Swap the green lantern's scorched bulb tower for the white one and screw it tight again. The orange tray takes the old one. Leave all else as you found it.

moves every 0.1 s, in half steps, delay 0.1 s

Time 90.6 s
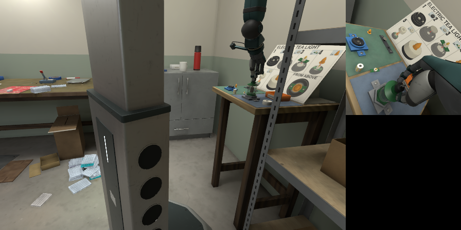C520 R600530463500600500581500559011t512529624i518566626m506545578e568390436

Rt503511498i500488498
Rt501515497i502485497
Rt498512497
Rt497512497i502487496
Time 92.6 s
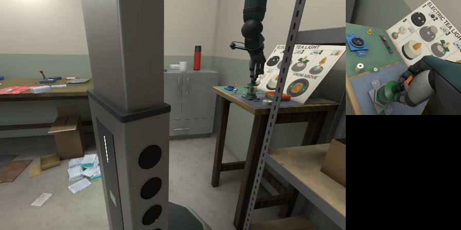C520 R600530463500600500581500559012t514528624i516566625m506545578e568390436

Rt501514497i501485497
Rt498513497i502486497
hold
Rt498512497i503487496
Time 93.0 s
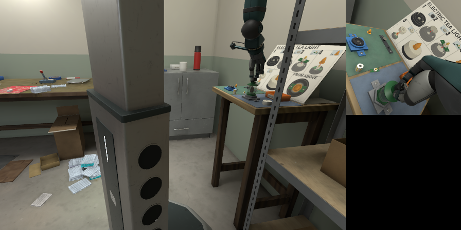C520 R600530463500600500581500559006t514532624i516561626m506545578e568390436

Rt499513497i504487496
Rt499514497
Rt499515497i503486496
Rt500515497i502486496
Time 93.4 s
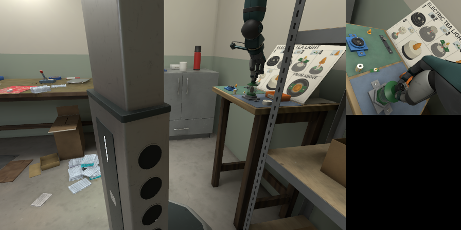C520 R600530463500600500581500559004t509534624i520561626m506545578e568390436

Rt502515497i502485495
Rt503515497
Rt498502500i503497499
Rt497499500i504500499
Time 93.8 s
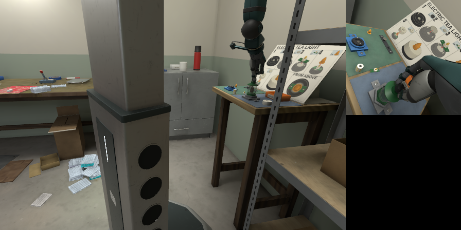C520 R600530463500600500581500559000t504538624i525558626m506545578e568390436

Rt496497500i504501500
Rt499496500i501503500
Rt505493500i496506500
Rt511492500i489507500
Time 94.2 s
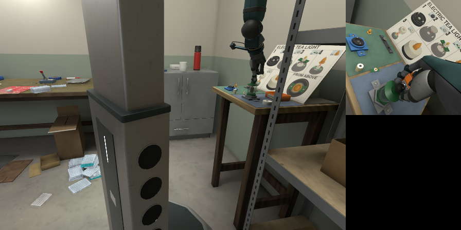C520 R600530463500600500581500559003t501534624i529560625m506545578e568390436

Rt514494500i487505500
Rt511499500i491500500
Rt506506499i497493499
Rt502513498i501487498
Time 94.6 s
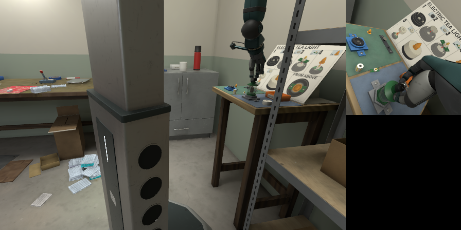C520 R600530463500600500581500559011t516529624i516565625m506545578e568390436

Rt501514497i502486497
Rt498512497
Ri502487496
Rt498512497
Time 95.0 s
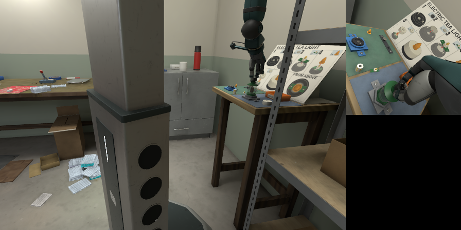C520 R600530463500600500581500559006t515532624i516562626m506545578e568390436

Rt499512497
Rt499512497i502487496
hold
Rt500513496i503487495
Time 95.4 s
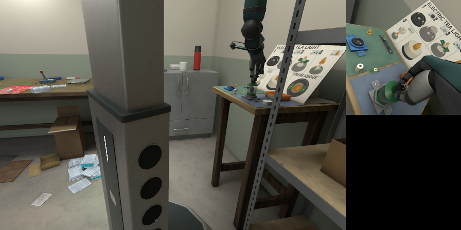C520 R600530463500600500581500559005t511533624i517561626m506545578e568390436

hold
hold
Rt502498500i501502500
Rt501495500i501505500
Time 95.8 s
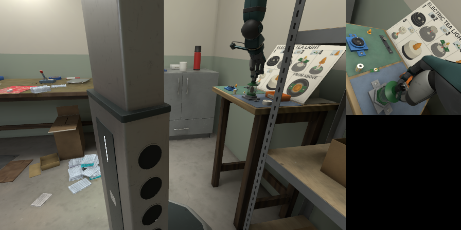C520 R600530463500600500581500559005t509533624i520561625m506545578e568390436

hold
Rt502496500i499503500
Rt504498500i496502500
Rt506499500i495501500
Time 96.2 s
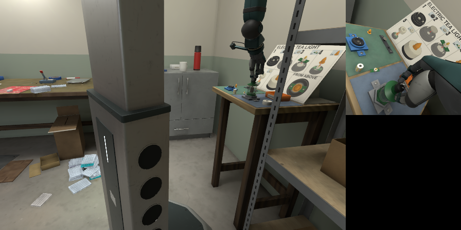C520 R600530463500600500581500559012t511528624i520565625m506545578e568390436

Rt505501500i496499500
Rt503505500i499495500
Rt501511498i501489498
Rt501515497i502485497
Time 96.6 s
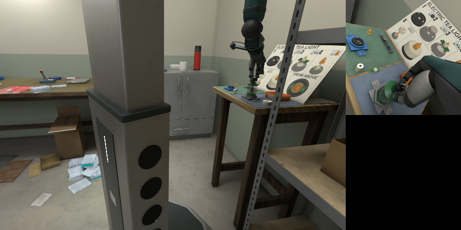C520 R600530463500600500581500559008t516531624i516563625m506545578e568390436

Rt498513497
hold
Ri502487496
hold
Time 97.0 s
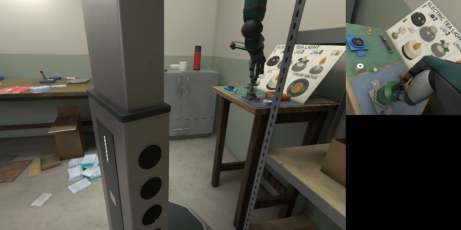C520 R600530463500600500581500559006t513532624i516562626m506545578e568390436

hold
hold
Rt501512497
hold
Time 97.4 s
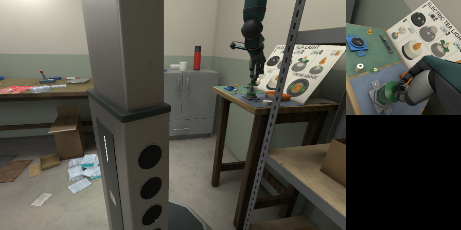C520 R600530463500600500581500559006t513532624i516561626m506545578e568390436

hold
Rt504511497i502489496
Rt503504498i500496498
Rt503497500i500503500
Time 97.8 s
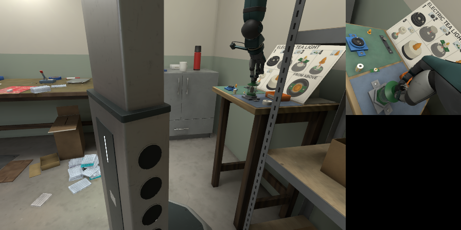C520 R600530463500600500581500559006t513532624i516561626m506545578e568390436

Rt502495500i500505500
hold
Ri500502500
Rt500499500
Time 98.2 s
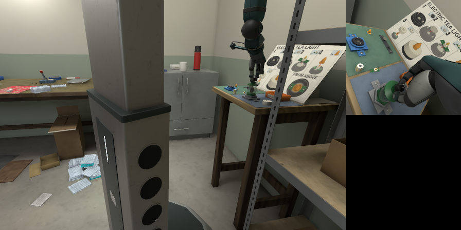C520 R600530463500600500581500559013t515527624i516566626m506545577e568390436

hold
Rm500500499
Ri499500500m500499498
hold
Rt500499500i500501500m500499498
R501496502m500499498
R501492502t499505500i500495500
R500492500t500505500m500500499
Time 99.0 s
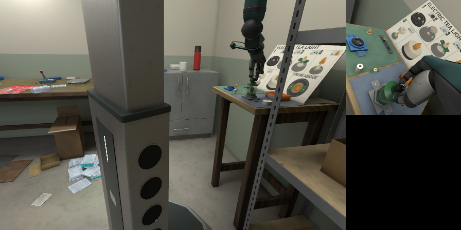C520 R600529464500600500581500559010t515529624i515564626m506543575e568389436

R500496500t500505500
Rt500504500
Rt500503499i501495499
Rt500507498i501491497m500500497
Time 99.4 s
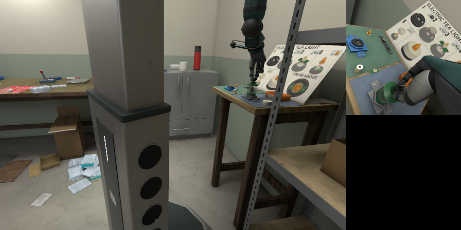C520 R600528464500600500581500559007t515531625i515563626m506544574e568389436

Rt501510497i502488496
R500494500m500500497
R500490500t501511497m500500497
R500492500m500500497
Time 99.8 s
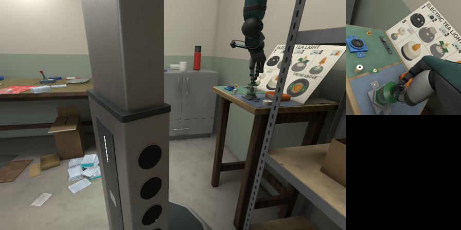C520 R600527464500600500581500559006t515531624i516560625m506544571e568388436

Rm500500497
hold
Rm500500497
R498498501
R495490504500498500500
